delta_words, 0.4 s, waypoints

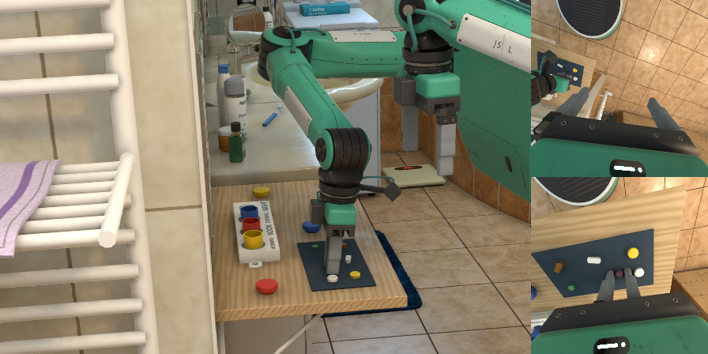R 84 642 1377, -11 99 0, 8 0 -100, 20. L 209 381 1167, 0 100 0, 23 0 -97, 110. Camera 661, -2 33 94, 100 5 0

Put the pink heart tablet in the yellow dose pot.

R down 2 tipaway 0 close 5 L right 0 tipaway 0
